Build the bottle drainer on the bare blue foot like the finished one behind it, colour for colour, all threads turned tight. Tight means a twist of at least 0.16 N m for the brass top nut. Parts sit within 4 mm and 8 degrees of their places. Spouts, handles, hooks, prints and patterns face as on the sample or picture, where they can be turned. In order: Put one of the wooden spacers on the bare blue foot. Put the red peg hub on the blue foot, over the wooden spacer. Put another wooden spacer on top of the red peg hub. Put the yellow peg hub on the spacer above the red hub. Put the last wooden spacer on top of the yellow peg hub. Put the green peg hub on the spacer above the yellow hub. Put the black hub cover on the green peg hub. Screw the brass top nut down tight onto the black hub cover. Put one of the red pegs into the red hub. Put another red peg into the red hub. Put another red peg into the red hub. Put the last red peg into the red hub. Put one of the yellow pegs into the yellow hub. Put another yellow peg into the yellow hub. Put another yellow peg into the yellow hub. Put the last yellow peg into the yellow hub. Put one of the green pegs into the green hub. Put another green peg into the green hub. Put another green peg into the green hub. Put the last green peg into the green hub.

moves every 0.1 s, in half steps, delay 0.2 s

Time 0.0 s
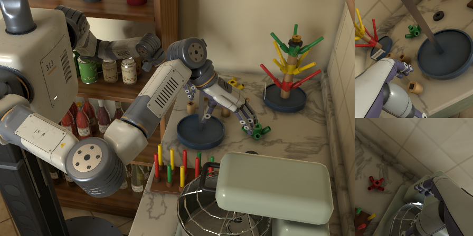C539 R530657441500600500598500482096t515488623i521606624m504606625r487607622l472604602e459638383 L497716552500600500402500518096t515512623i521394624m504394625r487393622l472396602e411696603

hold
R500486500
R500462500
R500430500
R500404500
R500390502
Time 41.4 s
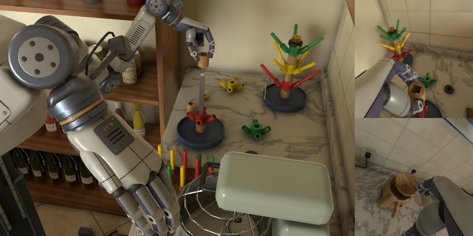C539 R486603334500600500582500442096t515488623i521606624m504606625r487607622l472604602e402598317 L519659524522588458411500453030t515475624i523431626m506431625r490458556l478458551e434682530

L501540498
L500544500
L500556500
L500574500
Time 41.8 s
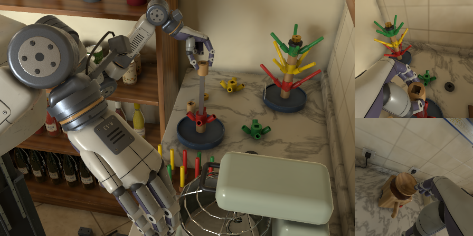C539 R486603334500600500582500442096t515488623i521606624m504606625r487607622l472604602e402598317 L519667525523588458411501454030t515476624i523431626m506431625r490458556l478458551e429686526

L500592500
L500602500
L500606500
L500602500
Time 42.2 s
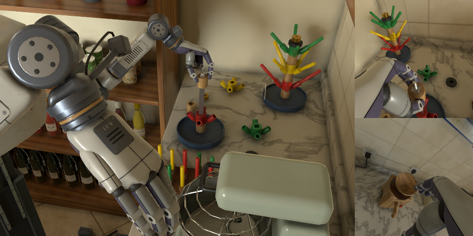C539 R486603334500600500582500442096t515488623i521606624m504606625r487607622l472604602e402598317 L519683525522588458411501454030t515476624i523431626m506431625r490458556l478458551e420691519

L500586500
L500568500
L500544500
L500530500
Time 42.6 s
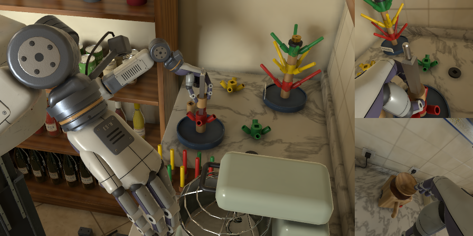C539 R486603334500600500582500442096t515488623i521606624m504606625r487607622l472604602e402598317 L519702525523588458411501455030t515476624i523431626m506431625r490458556l478458551e414695512

L500516500
hold
hold
L500500500t500493499i500504499m500503499
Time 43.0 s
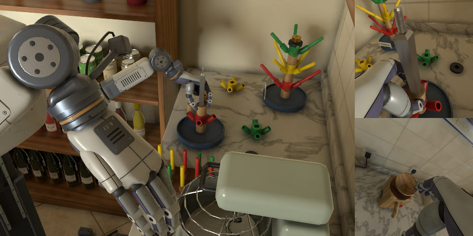C539 R486603334500600500582500442096t515488623i521606624m504606625r487607622l472604602e402598317 L519708525523588458411501454030t515476624i523431626m506431625r490458556l478458551e413695510

L499496502t500501500i500501500m500501500
L495480511t500502500i500498500m500498500
L492460520t500504500i500495500m500496500
L497440540498492499500t500510500i500489500m500489500r500501502l500501501
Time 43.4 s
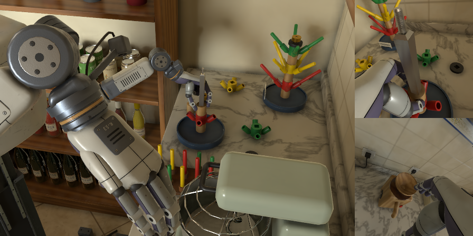C539 R486603334500600500582500442096t515488623i521606624m504606625r487607622l472604602e402598317 L518706525523588458411501454033t515478624i524430626m506430626r490458556l478458551e413695511

L504430558499482497500t500512500i500487500m500487500r500503503l501503503
L518430568498472495500t500509500i500491500r500501506l500501504
L529436572498464495500r500501504l500501503
L536444575497462497500r500500503l501501505
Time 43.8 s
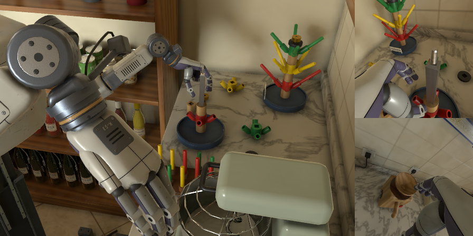C539 R486603334500600500582500442096t515488623i521606624m504606625r487607622l472604602e402598317 L519693536529587460417502445056t515489624i524417626m506418625r490460559l478460553e417692517

L538448576498460495500r500500502
L535458573498460495500r500500502l501500504
L532472569498460495500r500500502l500500502
L531490567498462495500r500500502
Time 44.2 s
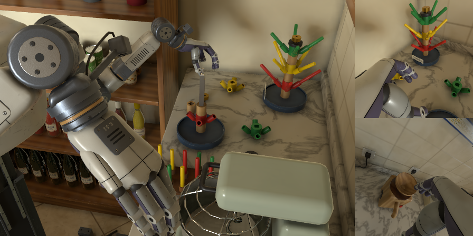C539 R486603334500600500582500442096t515488623i521606624m504606625r487607622l472604602e402598317 L527682552542585468435503424059t515490624i524417626m506416625r490460563l479461558e428689521

L530506564499462493500r500500502
L530528560498460495500
L529544555498460495500
L528564553500460496500
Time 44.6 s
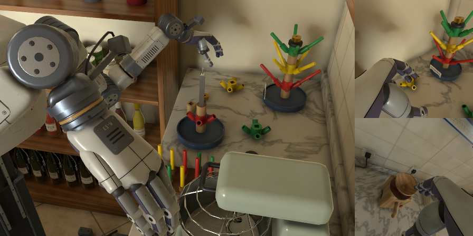C539 R486603334500600500582500442096t515488623i521606624m504606625r487607622l472604602e402598317 L534683565552583479458503409059t515490624i524416626m506416625r490460565l479461559e436689519

L526576552500460496500
L525584549498460495500
L525586549499460493500
L525590549498460495500
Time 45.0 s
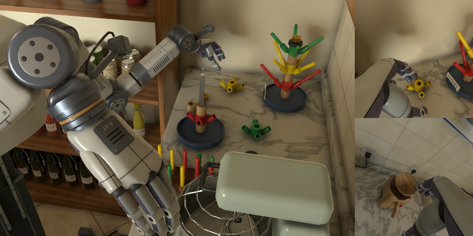C539 R486603334500600500582500442096t515488623i521606624m504606625r487607622l472604602e402598317 L540697577559580494485503401059t515490624i524416626m506416625r490460566l479461559e443690512

L527588550498460495500
L528586548498462495500e558480485
L525580545500464496500e556472495
L520564536499470497500
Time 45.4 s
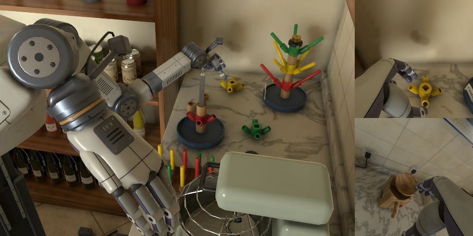C539 R486603334500600500582500442096t515488623i521606624m504606625r487607622l472604602e402598317 L545714588562578509513501401059t515490624i524416626m506416625r490460566l479461559e454688507

L514548525499478497500
L506524511501488498500
hold
L500500500
